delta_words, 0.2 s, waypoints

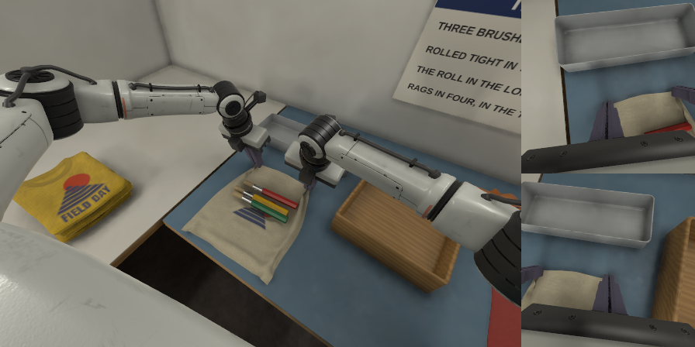R 138 509 415, 12 94 33, 84 8 -54, 2. L -8 510 506, 25 95 21, 81 -8 -58, 2. Base. Head 25 48. Camera 528, 0 74 67, 100 0 0

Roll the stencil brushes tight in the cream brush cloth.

R left 1 up 4 cw 2 tipleft 1 open 1 L up 4 near 1 ccw 2 tipright 1 open 1 E501500
